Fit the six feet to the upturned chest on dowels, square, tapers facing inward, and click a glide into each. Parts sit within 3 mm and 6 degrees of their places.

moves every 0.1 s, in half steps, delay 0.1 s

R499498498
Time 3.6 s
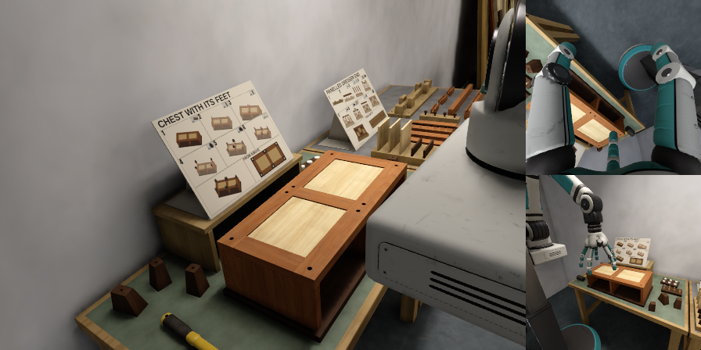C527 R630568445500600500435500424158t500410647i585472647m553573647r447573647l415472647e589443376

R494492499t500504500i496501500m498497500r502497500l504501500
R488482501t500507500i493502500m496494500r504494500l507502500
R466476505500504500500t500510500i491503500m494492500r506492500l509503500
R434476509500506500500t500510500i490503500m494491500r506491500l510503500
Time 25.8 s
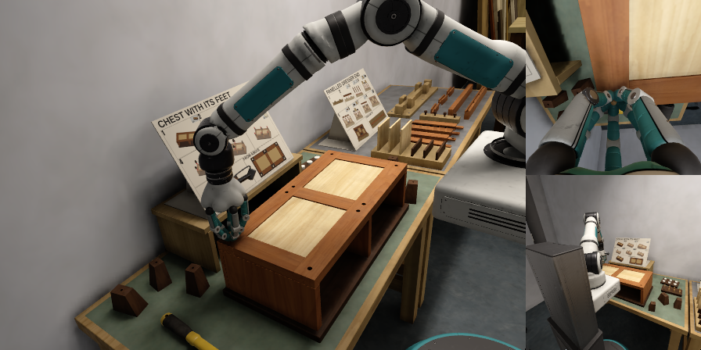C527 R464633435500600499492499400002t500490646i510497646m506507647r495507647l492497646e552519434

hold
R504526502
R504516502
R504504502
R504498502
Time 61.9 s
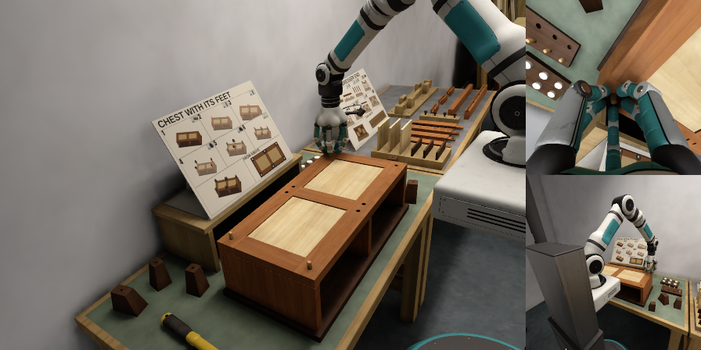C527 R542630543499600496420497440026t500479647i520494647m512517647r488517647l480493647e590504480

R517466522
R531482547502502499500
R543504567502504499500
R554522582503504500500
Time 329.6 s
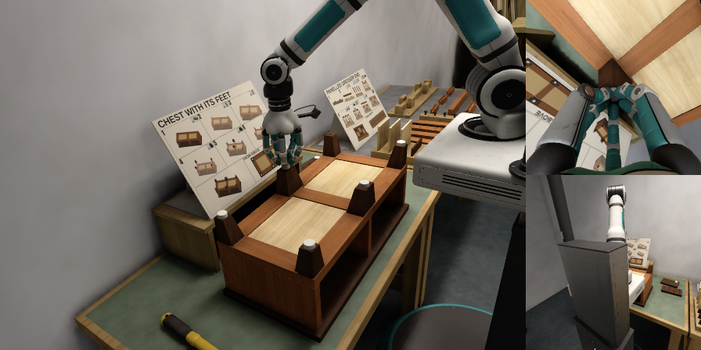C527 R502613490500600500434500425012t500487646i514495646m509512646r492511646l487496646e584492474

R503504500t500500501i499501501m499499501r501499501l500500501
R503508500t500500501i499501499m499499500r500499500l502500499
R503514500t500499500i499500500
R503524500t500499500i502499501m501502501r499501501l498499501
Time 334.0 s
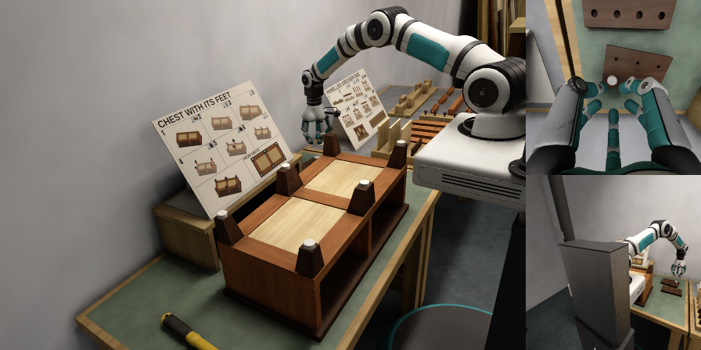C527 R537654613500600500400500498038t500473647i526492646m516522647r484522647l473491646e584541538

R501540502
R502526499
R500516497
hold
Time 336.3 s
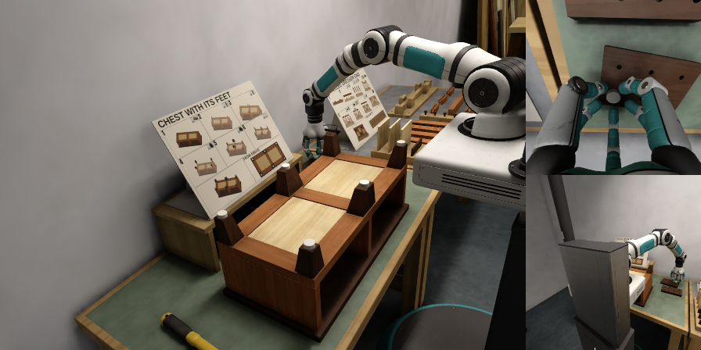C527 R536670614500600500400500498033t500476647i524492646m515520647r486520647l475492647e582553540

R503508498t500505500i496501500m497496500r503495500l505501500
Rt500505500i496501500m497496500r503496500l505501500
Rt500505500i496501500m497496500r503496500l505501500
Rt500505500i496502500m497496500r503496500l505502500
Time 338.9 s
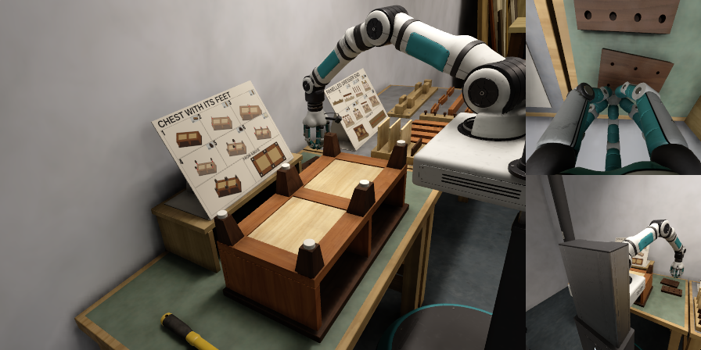C527 R537650606500600501400500494019t500483647i517494647m511514647r490514647l484495646e584529532

R506404412498486501500
R508408408499486498500
R508412404499484498500
R506414402499484498500
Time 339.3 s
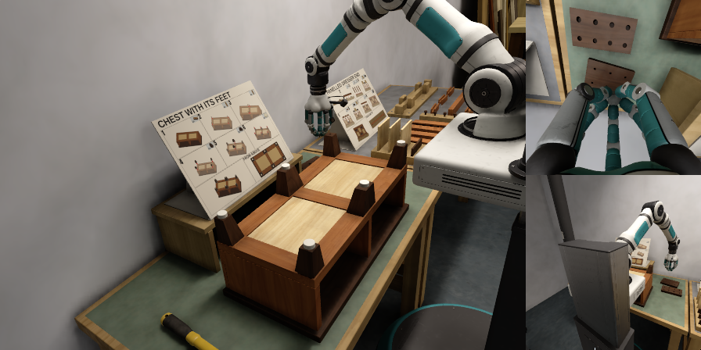C527 R539627584500600501402500482019t500483647i517494647m511514647r490514647l484495646e590507517

R508416401497486500500
R508418401497486500500
R510420400499486498500
R507426400499488498500
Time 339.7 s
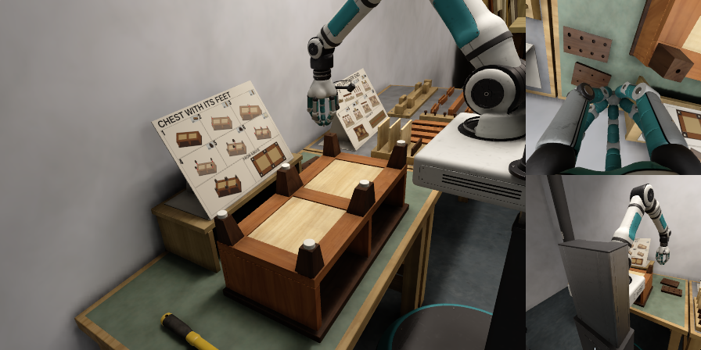C527 R540611565500600501404500472019t500483647i517494647m511514647r490514647l484495646e598492498

R507442410497492500500
R507464427497496500500
R505494454
R502518476
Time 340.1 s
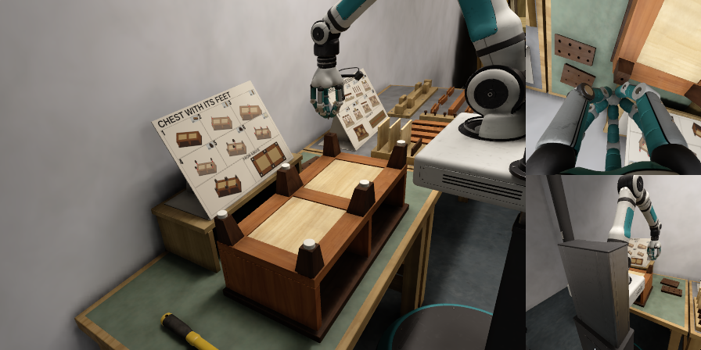C527 R541601547500600501405500468019t500483647i517494647m511514647r490514647l484495646e605486487

R501524492
R503520498
R503514500
R503508500
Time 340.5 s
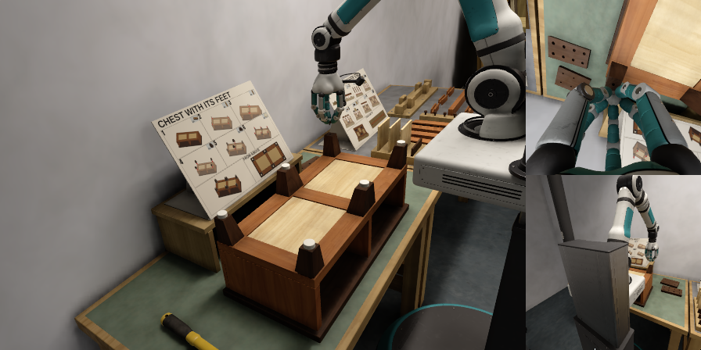C527 R541606545500600500405500468019t500483647i517494647m511514647r490514647l484495646e603487488

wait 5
R503498500
hold
hold
hold
hold
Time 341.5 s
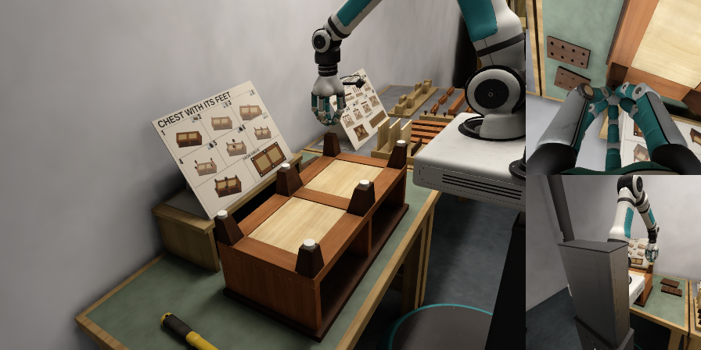C527 R541607545500600500405500468019t500483647i517494647m511514647r490514647l484495646e603487489

hold
R503510500
R504520499
R504522499
R503520500
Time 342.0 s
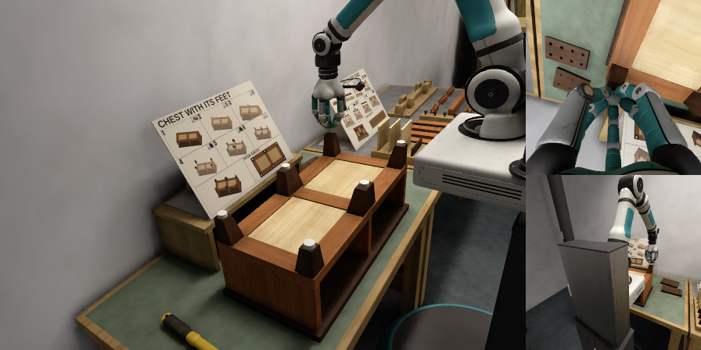C527 R541611545500600500405500468019t500483647i517494647m511514647r490514647l484495646e602487490

R503516500
R503510500
R503506500
R503506500
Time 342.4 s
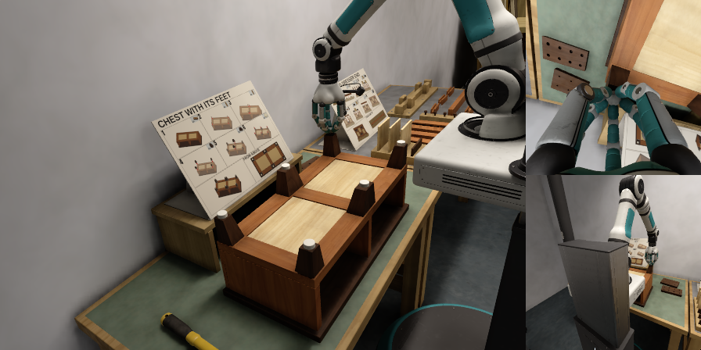C527 R541613546500600500405500468019t500483647i517494647m511514647r490514647l484495646e601488491

R502506499
R502504499
hold
R503500500
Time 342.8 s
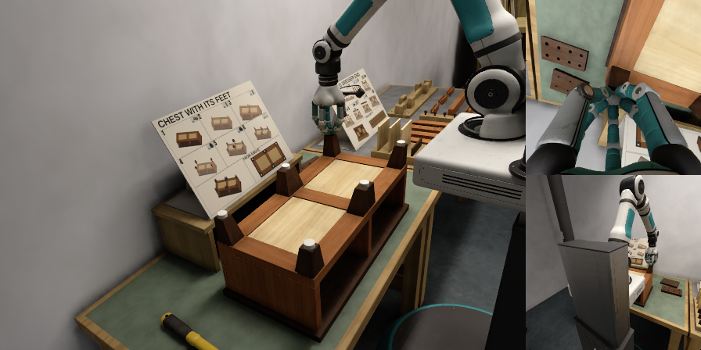C527 R541615545500600500405500468019t500483647i517494647m511514647r490514647l484495646e600489491

Ri494502496m498494497r505495496l503502498
hold
Rt500503499i495502498m498496499r503496498l503501499
R503500500t500501500i499501500m499499500r501499500l501500500
R503502500t500499500i500500501m500501500r499500500l500499500
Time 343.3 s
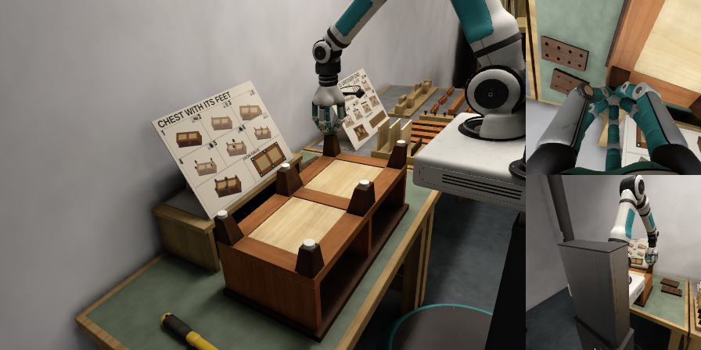C527 R541615546500600500405500468020t500482648i518494647m511515648r490514648l484495647e600489492

R503502500i501500500r499500500l499499500
R503498500m500501500r499501500
R503490498t500499500i501500500m500501500r499501500l498500500
R503482498t500497500i503499500m502503500r498503500l497499500
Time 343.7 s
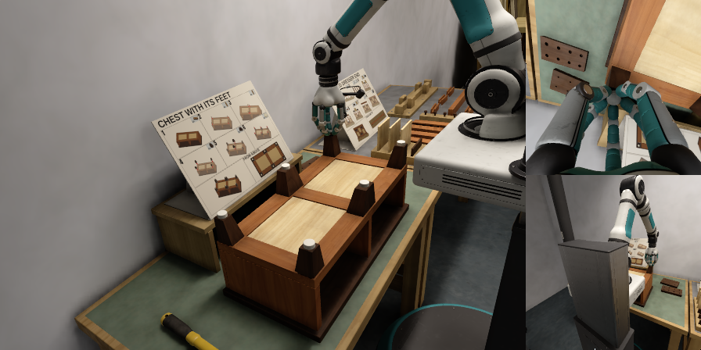C527 R541615545500600500405500468022t500481647i519494647m512516648r489515648l483494647e600488491

R503486498t500495499i504499499m503504499r497504499l496499499
Rt500496499m502503499l497499500
R503498500t500498499i501500499
hold
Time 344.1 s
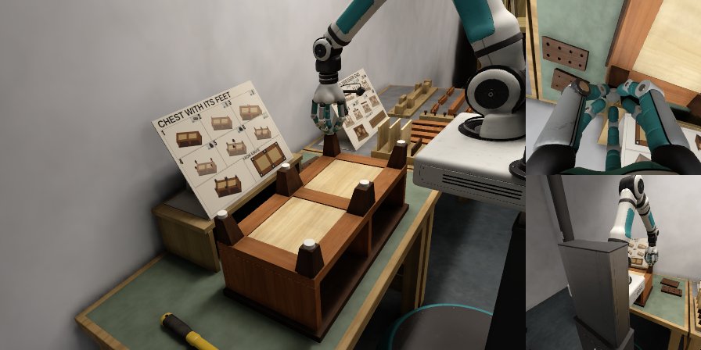C527 R542613545500600500405500468030t500477646i522493646m514519646r486519647l479493647e601488491

Rt500502500i499500500m499499500r501498500l501500500
Rt500505500i496501500m497496500r504495500l505501500
R503496500t500508500i493502500m495493500r506492500
Rt500505500i491503501m497496500r503496500l505502500
Rt500505500i496501500m497496500r503495500l505502500
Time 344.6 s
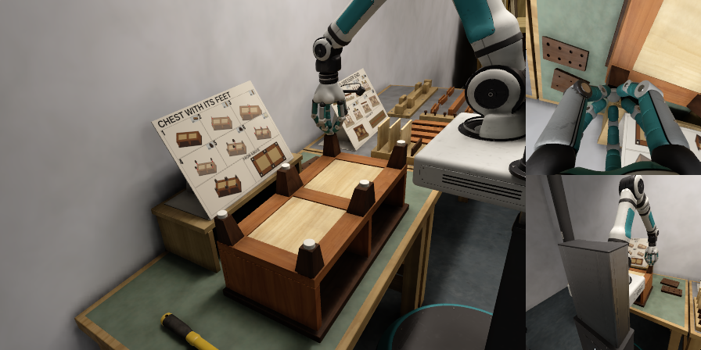C527 R542613545500600500405500468017t500483646i517495647m510514647r490513647l483494647e601488491

R502500499t500504500i495501500m497496500l504502500
R502502499t500506497i492502495m494492495r506491495l509503495
R503506500t500501500i499500500m499499500r501499500l502501500
R503508500i500500501m500499500
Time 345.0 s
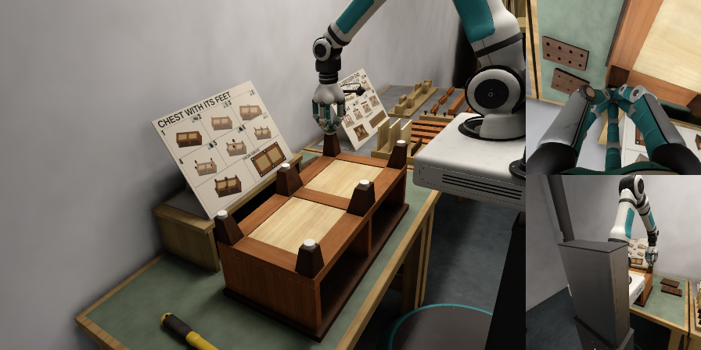C527 R542614545500600500405500468007t500488645i511496645m507509645r493509645l489496645e601488491

R503514500t500499501r499502501
R504524499m500501501
R504532499
R503536500r499503502
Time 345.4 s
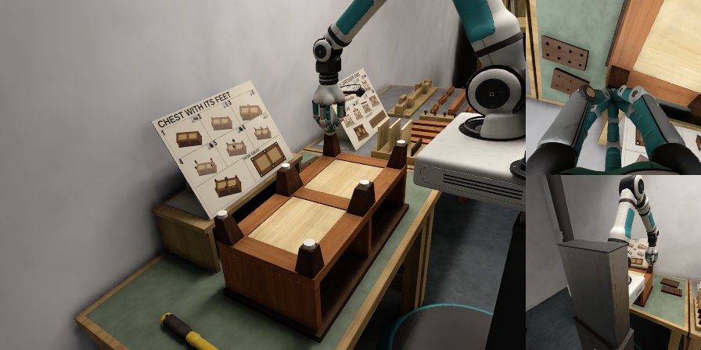C527 R542614545499600500405499468008t500487646i510496645m506509645r493508645l487496647e600488491

R503538500i503500502m502502502r499504502
Ri503501503r499504503l501501499
Rm502503503r499505503
R503538500i503501502m502502502r499504502l503501499
Rt500504498i498502499m499498499r502499499l507503496
Rt500507496i493503496m496494496r505495496l511504493
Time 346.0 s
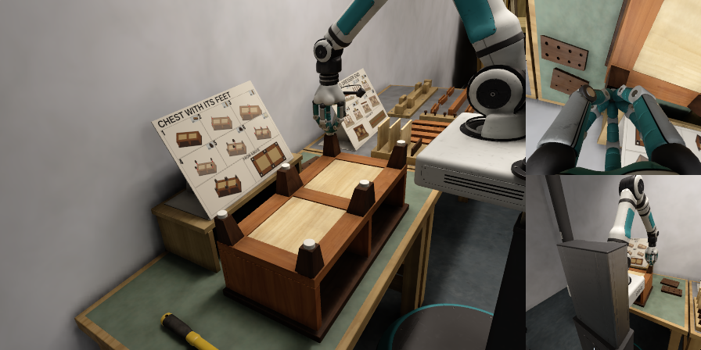C527 R541614545499600500405499468007t500487646i511495644m507509644r493508644l487495647e600489492

Rt500508496i492504496m495493496r506494496l512505493
R504526499t500508496i490504495m493492495r506492495l514506492
R504512499t500508495i490504494m493491494r507492494l515506491
R504502499t500503497i496502497m497496497r503497497l508503495
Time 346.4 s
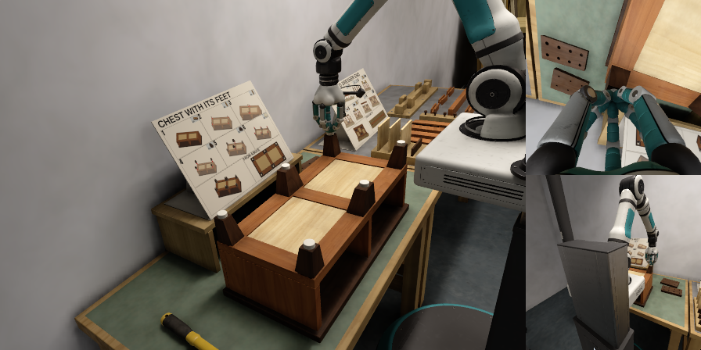C527 R542614546500600500405500468003t500489645i509497644m506508644r494506644l489496646e600489491

R503492498t500491500i508498501m505507501r495508501l495499499
R503476498t500484502i516495503m510514503r490515503l486496501
R503458498t500485502i516495503m509514503r490514503l485496501
R503432500m507510502
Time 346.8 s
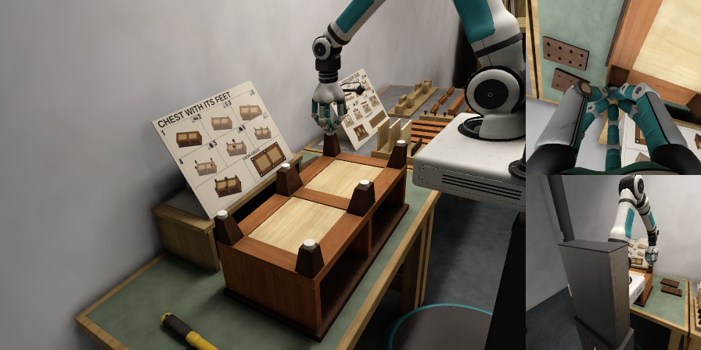C527 R542610545500600500405500468029t500476646i521493646m513518646r487517646l480493646e603487489

R503416500l494498501
R503428500
R503452500
R501476502r500501500
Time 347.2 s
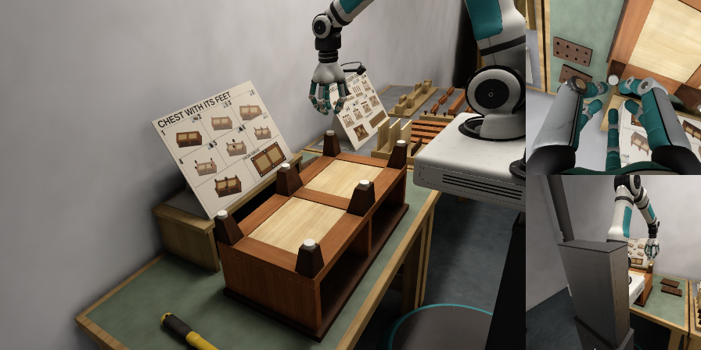C527 R542595545500600500405500468038t500473646i526491647m516522647r484522647l474492647e608484484

hold
hold
hold
hold
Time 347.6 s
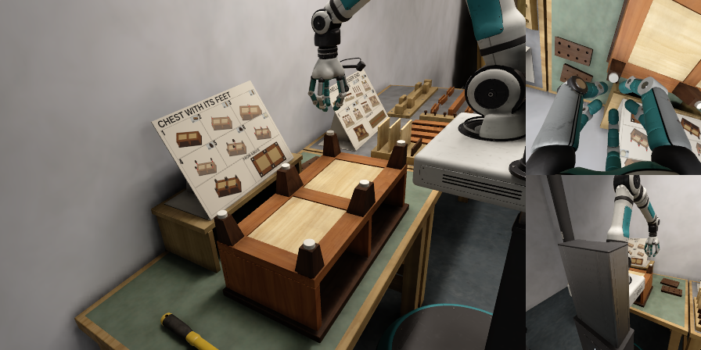C527 R542594545500600500405500468039t500473646i526491647m516522647r484522647l474492647e608484484

hold
hold
hold
hold
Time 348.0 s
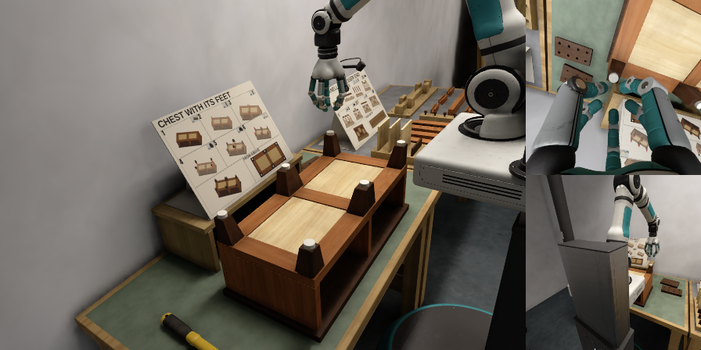C527 R542594545500600500405500468039t500473646i526491647m516522647r484522647l474492647e608484484

hold
hold
hold
hold
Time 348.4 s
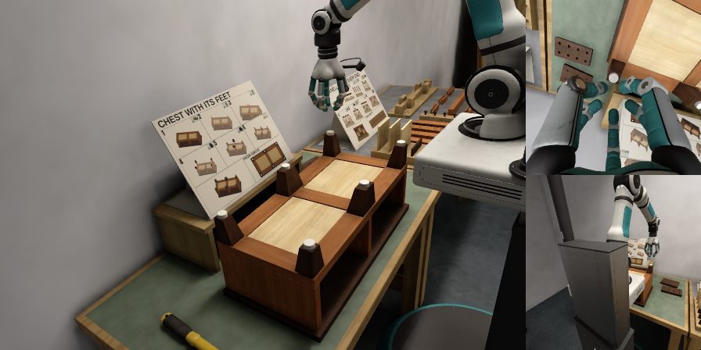C527 R542594545500600500405500468039t500473646i526491647m516522647r484522647l474492647e608484484

done
